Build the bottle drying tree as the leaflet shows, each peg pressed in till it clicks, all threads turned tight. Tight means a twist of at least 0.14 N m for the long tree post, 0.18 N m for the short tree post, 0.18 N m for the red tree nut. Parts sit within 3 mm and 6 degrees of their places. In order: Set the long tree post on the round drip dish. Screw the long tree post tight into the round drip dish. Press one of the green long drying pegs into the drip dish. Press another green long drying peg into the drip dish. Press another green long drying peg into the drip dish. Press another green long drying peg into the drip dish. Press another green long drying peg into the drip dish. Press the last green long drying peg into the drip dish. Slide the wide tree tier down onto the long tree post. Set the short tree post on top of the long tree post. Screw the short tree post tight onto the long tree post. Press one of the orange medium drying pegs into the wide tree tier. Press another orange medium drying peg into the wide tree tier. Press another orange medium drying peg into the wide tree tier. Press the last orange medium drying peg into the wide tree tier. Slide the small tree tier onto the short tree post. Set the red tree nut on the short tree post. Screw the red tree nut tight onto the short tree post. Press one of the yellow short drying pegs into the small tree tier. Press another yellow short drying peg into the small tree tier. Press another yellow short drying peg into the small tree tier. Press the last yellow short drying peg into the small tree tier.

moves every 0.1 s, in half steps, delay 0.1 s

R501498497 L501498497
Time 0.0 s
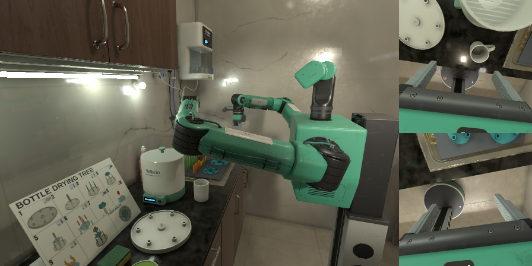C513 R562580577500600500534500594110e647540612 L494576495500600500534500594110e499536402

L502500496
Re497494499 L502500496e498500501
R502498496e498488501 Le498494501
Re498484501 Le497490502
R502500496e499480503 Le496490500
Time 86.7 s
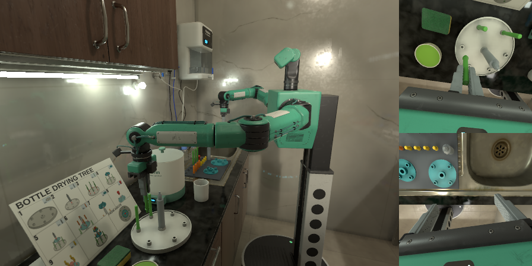C513 R549580660500600501516499599110e627522712 L453601423500600501533499594011e547541418

L499590494e489532516
L501570502
L504554502
L504530502
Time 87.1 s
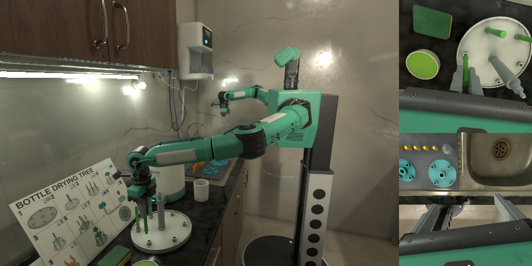C513 R550580660500600501516499599110e627521712 L452618422500600501533500594011e545547420

L501508502
hold
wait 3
L502498503
L503496505
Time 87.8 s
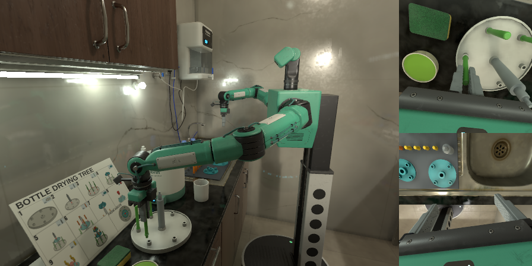C513 R549580660500600501516499599110e627521712 L452619422499600501533500594011e545548420

hold
hold
hold
L510508497
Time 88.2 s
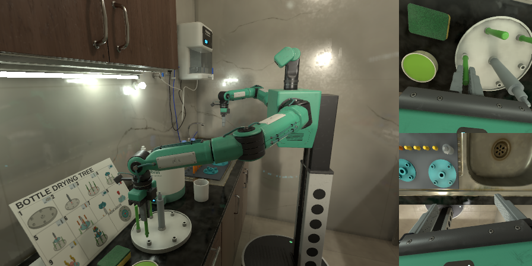C513 R550580660500600501516499599110e627521712 L452619423499600501533500594011e545548420

L515518494
L513520495
L506516499
L503516501
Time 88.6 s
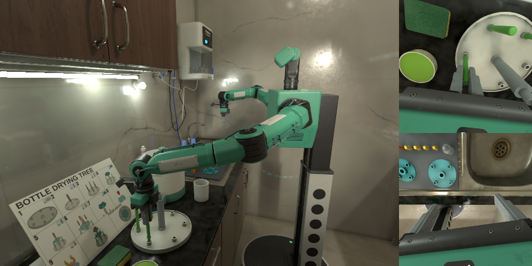C513 R550580660500600501516499599110e627521712 L454623422499600501533500594011e547549419

L503514501
L503510501
hold
hold
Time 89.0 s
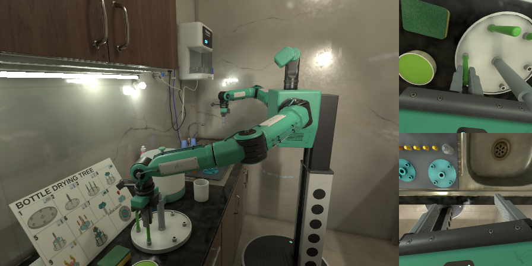C513 R550580660500600501516499599110e627521712 L454625422499600500533500594011e546550419

L503512501
L503522501
L503528501
L503530501
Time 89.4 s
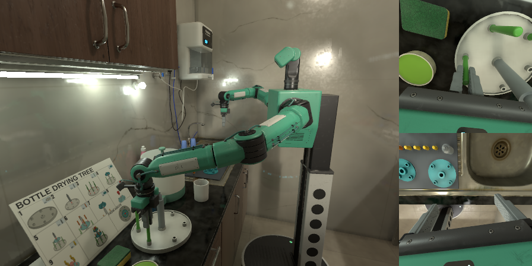C513 R550580660500600500516500599110e627521712 L454626422499600500533500594011e546551420

L503528501
hold
L503520498
L503512498
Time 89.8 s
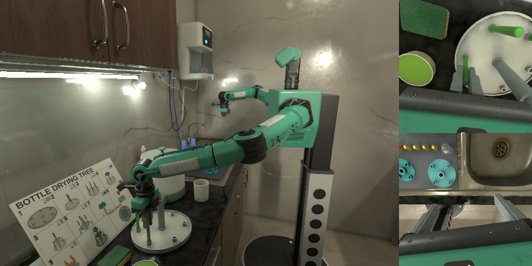C513 R550580661500600500516500599110e626521712 L454626422499600500533500594011e546551420

L503504498
L504496500
hold
L504494500
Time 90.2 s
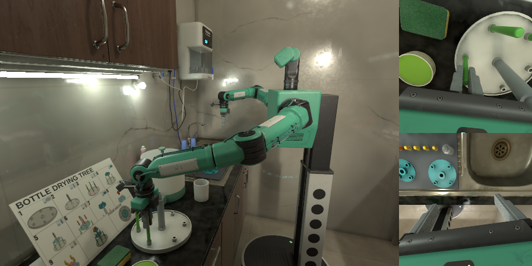C513 R549580660501600501516499599110e627521712 L454626422499600501533500594011e546551420

hold
hold
L503494501500500500513
hold
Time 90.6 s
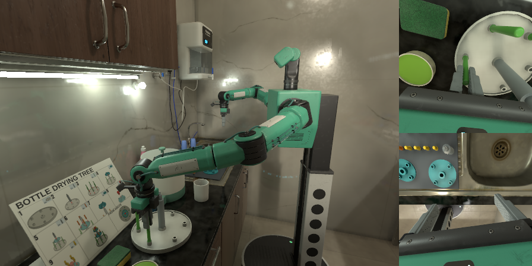C513 R549580660500600501516499599110e627521712 L454626422499600501533500594012e546551419

hold
hold
L501496502
L501484502
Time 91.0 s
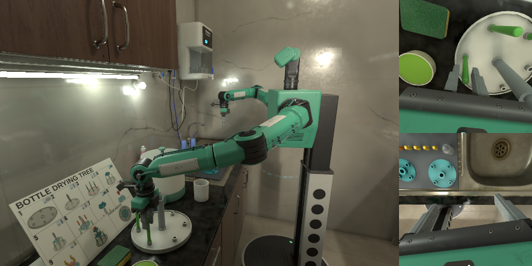C513 R550580660500600501516499599110e627521712 L454625422499600501533500594024e546551419

L503466501e499484498
L504450500e500478496
Re496506500 L505440501e500474496
L510420508
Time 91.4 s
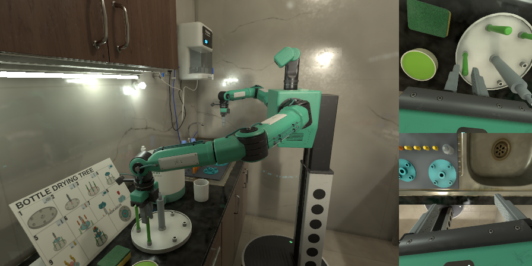C513 R550580660500600501516499599110e627522712 L454616422499600501533500594024e548546418

L520406523500500500503
L545422552
L569450580
L581476594
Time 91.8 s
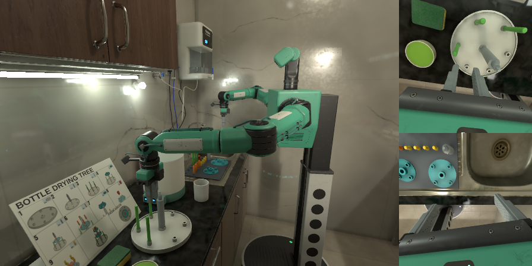C513 R550580660501600501516499599110e627522712 L463600433499600500533500594027e555541411

L584494599e534496475
L583506602e527496482
L583506602e518496487
Re497498499 L586506602
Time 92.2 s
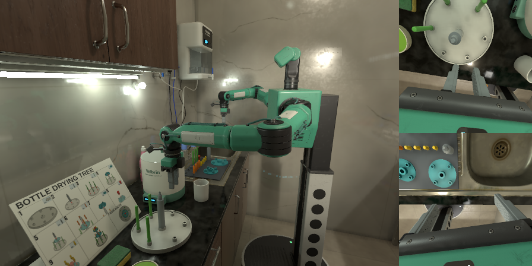C513 R550580660501600501516499599110e627523712 L480600454498600500533500594027e562540406

L585504603
L579504606
L574506609
L564506616
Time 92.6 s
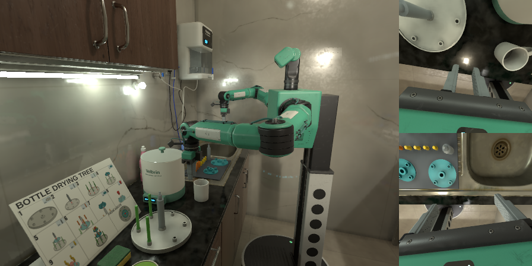C513 R550580660500600501516499599110e627522712 L497601476499600500533500594027e561540406

L553506620
L540506623
L528504625
L513504627e413510589
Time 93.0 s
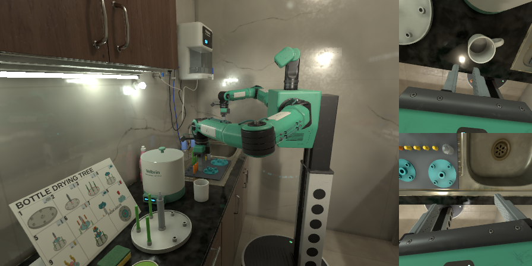C513 R549580660500600501516499599110e627522712 L506602503499600501533500594027e547544418

L501504627500502500500
L487504626
L477504625
L465504621e436506615
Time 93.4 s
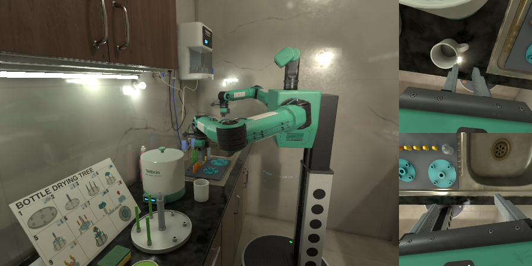C513 R549580660500600501516499599110e627522712 L503604531499600500534500594027e529546440

L456504619
L453502616
L450502616
L449504614
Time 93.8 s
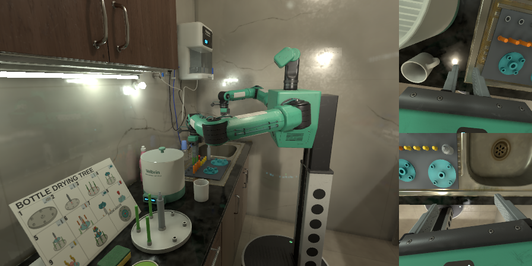C513 R550580661500600501516499599110e627522712 L493605557500600500534500594027e519547467

L451504613e479498626
L453506602
L460510586
L475522552
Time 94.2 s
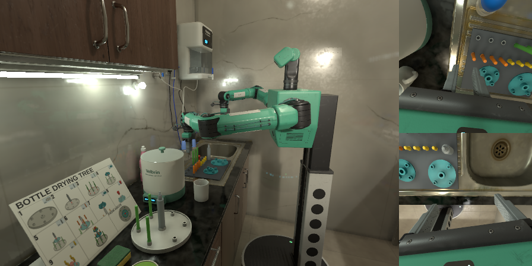C513 R550580661500600500516499599110e627522712 L484606580500600500534500594027e516547492

L489528521
L496520500
hold
hold
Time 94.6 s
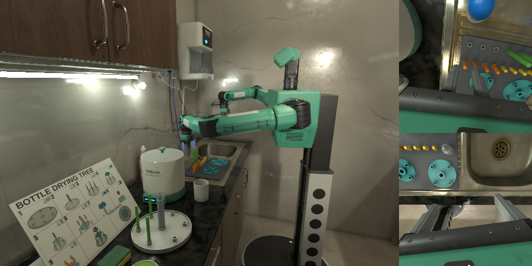C513 R550580660500600501516499599110e627522712 L482611583499600500534500594027e517550495

hold
hold
hold
L501500495
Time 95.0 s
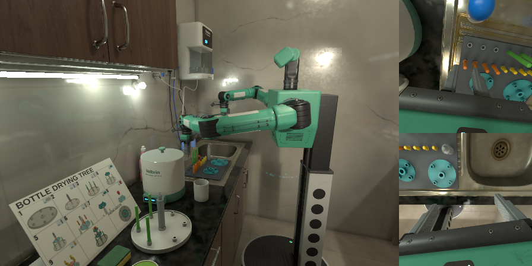C513 R550580661500600500516500599110e627522712 L482611583499600500534500594027e517550495

L500500493
hold
hold
hold
B500497500
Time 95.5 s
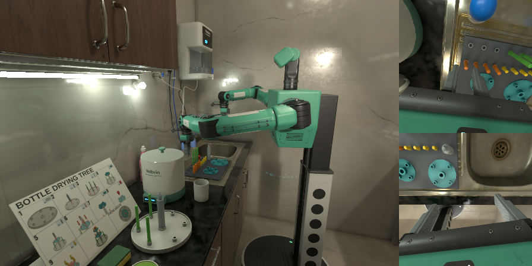C513 R550580661500600500516499599110e627522712 L482611583499600501534500594027e517550495

B498487500
B495472500
B492459500
B491451500
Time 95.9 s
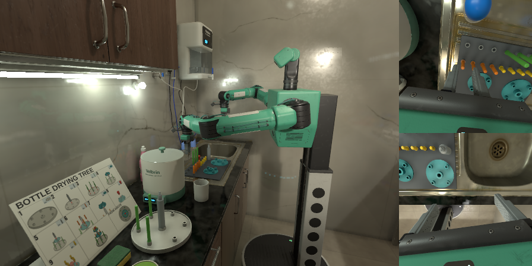C513 R552580667501600501516499599110e631522722 L484611589499600501534499594027e520550505

B490449500
B491452500
B493461500
B495474500
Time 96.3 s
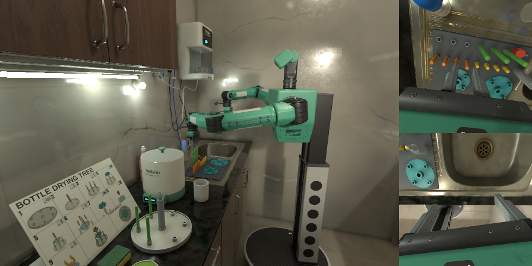C513 R560580690500600500516500599110e637522742 L492611612499600500534500594027e527550525

hold
hold
hold
hold
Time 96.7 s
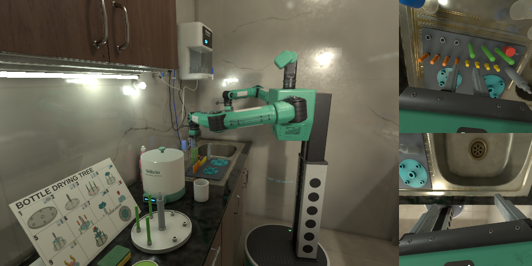C513 R561580692500600501516499599110e637521744 L493611614499600501534500594027e528550526

hold
hold
hold
hold
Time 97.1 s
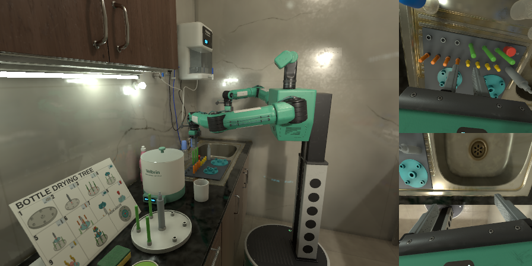C513 R561580693500600500516500599110e639522744 L494611616499600500534500594027e528550527

hold
hold
R495500519 L501500502
R487500545 L499502505
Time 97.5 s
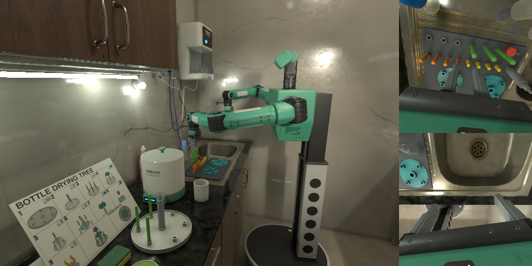C513 R561580693500600501516499599110e639522744 L493611615499600501534500594027e528550527

R476500565500502500500 L496506509
R472502575 L494508510
R475502564501502502500 L492508510
R484498544 L492508510
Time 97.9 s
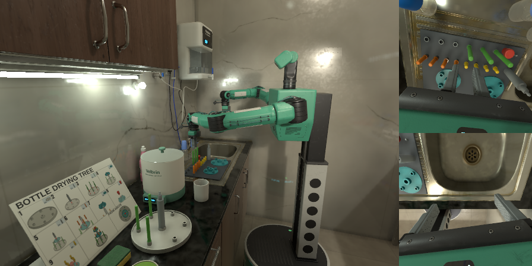C513 R556581708501600500517500599110e641525745 L492613617499600500534500594027e529551531

R493496520 L493506509
R500498504500500500500 L497504507
L498504504
L498502504
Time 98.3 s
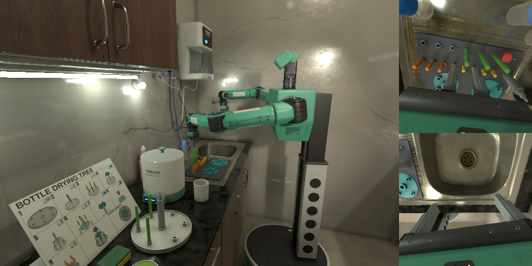C513 R554581712500600500517500599110e641525745 L490614619499600500534500594027e529552534

R501496497
L502498499
hold
R502498496
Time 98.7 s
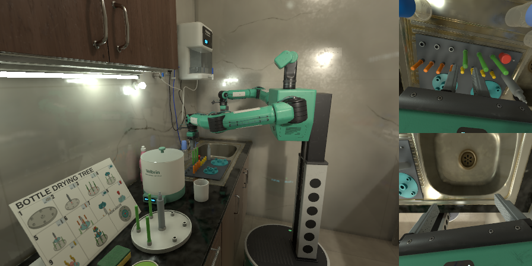C513 R554581712500600500517500599110e641525745 L490615620499600501534500594027e529552534

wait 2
R502496496
R504496495
L503498498
hold
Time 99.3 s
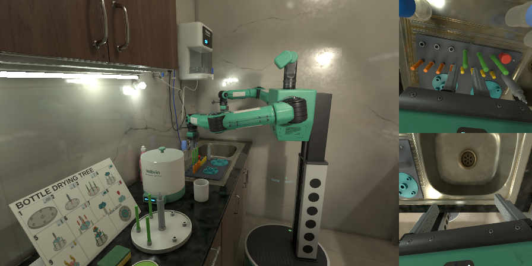C513 R554581712500600500517500599110e641525745 L490615620499600501534500594027e529552534

hold
hold
L501514497
L501530497
L502544499
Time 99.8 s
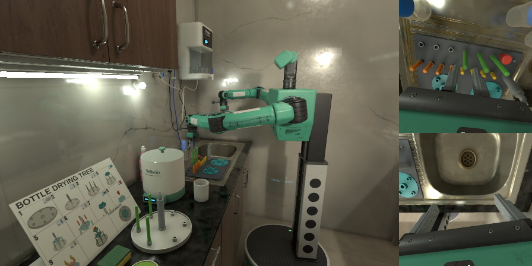C513 R554581712500600500517500599110e641525745 L490618620499600500534500594027e530554535

L502550499
L501544497
L503532498
L503516498
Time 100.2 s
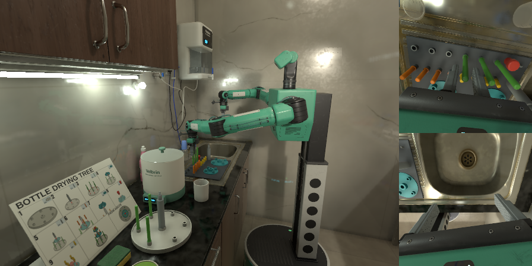C513 R554581712500600500517500599110e641525745 L490628620499600500534500594027e531559536

hold
L501498497
L501498497500500500473
hold
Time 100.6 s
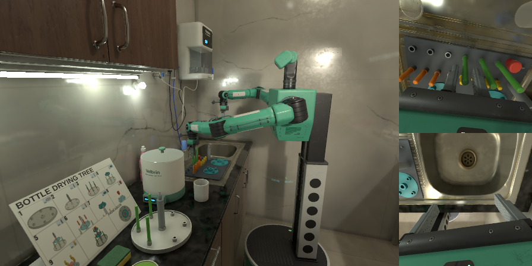C513 R554581712500600500517500599110e641525745 L490629620499600500534500594012e531560536

hold
hold
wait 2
L503476498e496482505
L502454496
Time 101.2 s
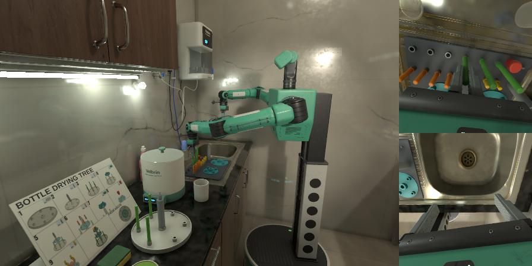C513 R554581712500600500517500599110e641525745 L490627620499600500534500594011e531558536

L501432495
L505422488
L506408464
L513408436
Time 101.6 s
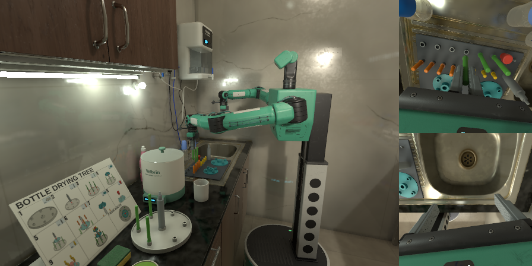C513 R554581712500600500517500599110e641525745 L490611617499600500534500594011e529550530

L518426405e493464406
L524454384e501474388
L527478373e510490383
Re497494499 L525492369e520498381
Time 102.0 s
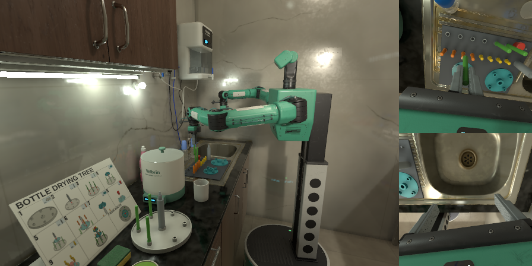C513 R554581712500600500517500599110e641525745 L494600594499600501534500594011e529545506

L523496370e528498383
L523496370e537500385
R503498498 L519498368e545502387
L512496367e548496397
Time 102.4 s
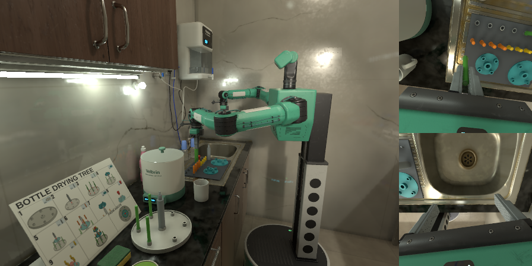C513 R554581712500600500517500599110e642524745 L498599567499600501534500594011e537544480

L503496368e552490404
L497496369
L489496372
L482496371
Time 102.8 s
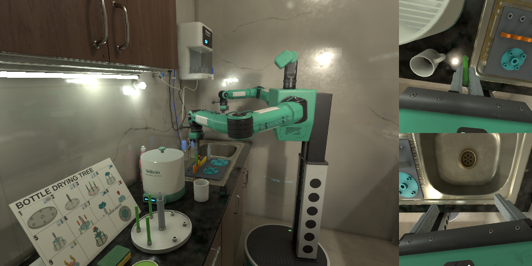C513 R554581712500600500517500599110e642524745 L497598539499600501534500594011e549543460

L474496374
L468496375e544488453
L460496377
L453494381
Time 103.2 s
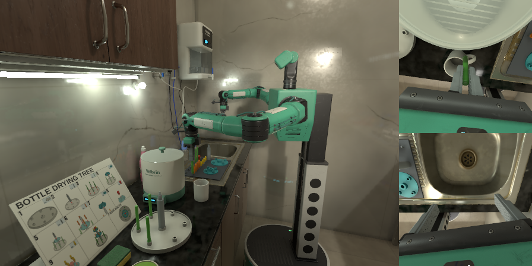C513 R554581712500600500517500599110e642525745 L490598512499600501534500594011e560541448

L450494383
L447494383
L447496383
L449502386e498498504
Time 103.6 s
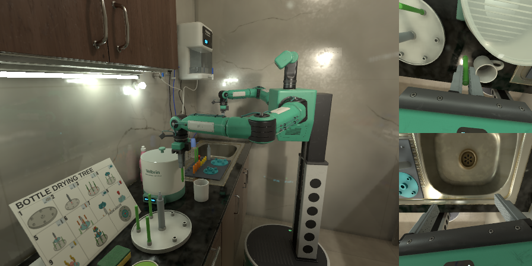C513 R554581712500600500517500599110e642525745 L478597486500600501534499594011e563541445

Re496496500 L452526396e487502510
L458554413e484514516
L473570446498498501500e481526518
L489572478
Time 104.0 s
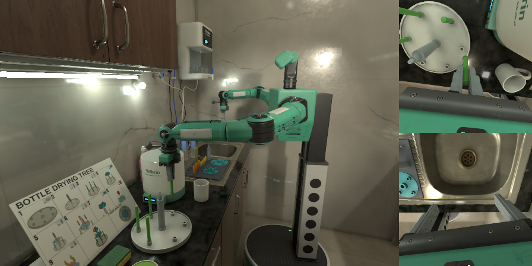C513 R554581712500600500517500599110e642525745 L469607468500600501533499594011e561543448

L500566496
L503554501
L503530501
hold
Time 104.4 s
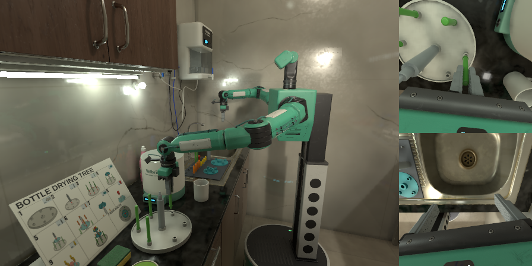C513 R554581712500600500517500599110e642525745 L469619467499600500533500594011e560548449

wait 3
L503498501
L502498503
hold
hold
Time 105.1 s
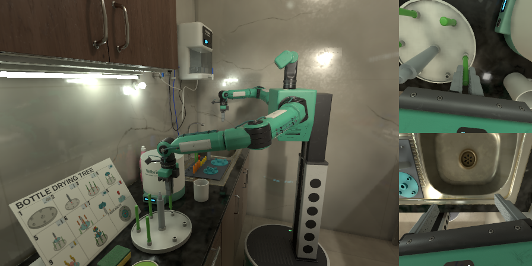C513 R554581712500600500517500599110e642525745 L468619467499600500533500594011e560548449

hold
L509508499
L512518497
L510520497
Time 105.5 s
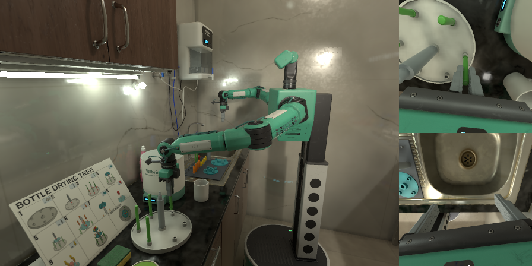C513 R554581712500600500517500599110e642525745 L470621467499600500533500594011e561549448

L506516499
L503516501
L503514501
L503510501
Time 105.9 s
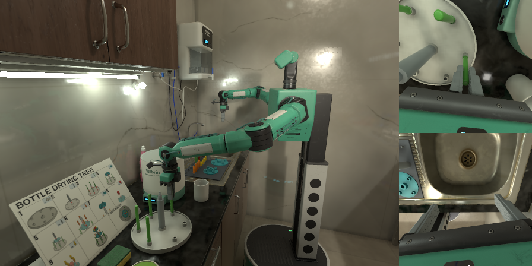C513 R554581712500600500517500599110e642525745 L470624467499600500533500594011e561550449

hold
hold
L503512501
L503522501
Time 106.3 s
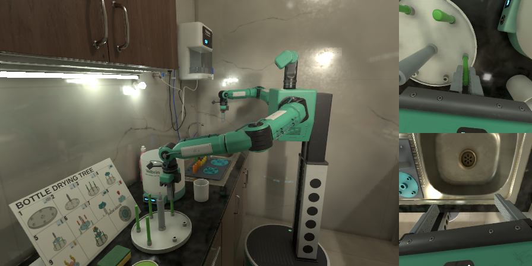C513 R554581712500600500517500599110e641524745 L470625467499600500533500594011e560550449

L503526501
L502530499
L502526499
hold
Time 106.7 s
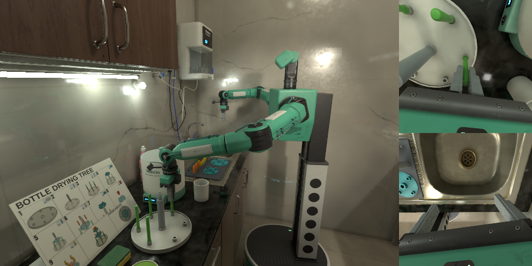C513 R555581712500600500517500599110e641524745 L470626467499600500533501594011e560551450

L503520501
L504510500
L504502500
L504496500e500494500
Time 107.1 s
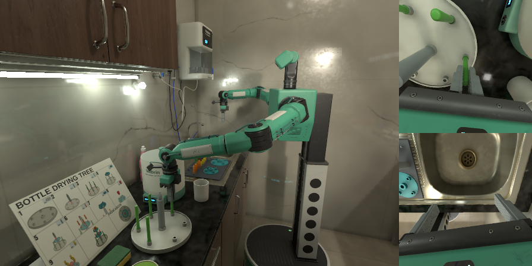C513 R554581712500600500517500599110e641524745 L470626467499600500533500594011e560551449

L503494501e495492503
hold
hold
hold
L503494501502500499513
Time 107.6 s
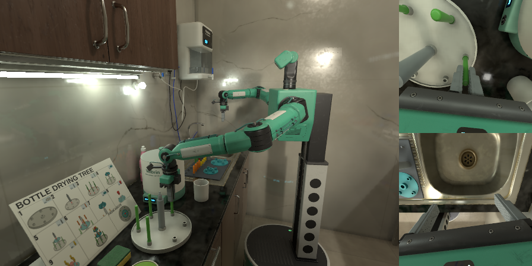C513 R554581712500600500517500599110e642525745 L470626467499600500533500594011e560550449

hold
hold
hold
L502496499
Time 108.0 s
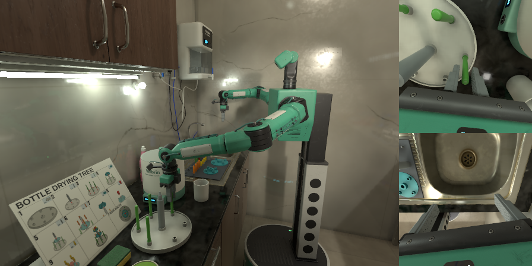C513 R554581712500600500517500599110e642524745 L470625467500600501533499594024e560550449

L502482499
L503466501
L503452501
L505440501
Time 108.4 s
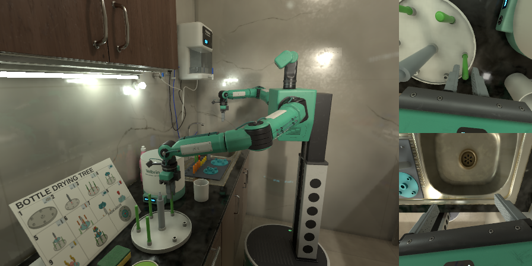C513 R554581712500600500517500599110e642524745 L470619467500600501533499594024e561548448

L509420511
L514408527500500500503
L528426560e505470492
L546456594
